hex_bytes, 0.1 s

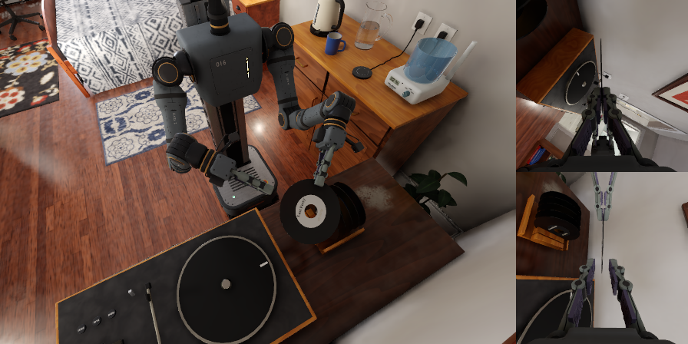R 1 536 297, 88 37 -29, 21 -87 -45, 24. L 152 555 330, -32 37 -87, 22 -86 -45, 1. Camera 890, -2 84 54, 100 3 0

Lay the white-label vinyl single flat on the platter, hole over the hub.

7F77FC860800800800C4F800800800800800800FFF
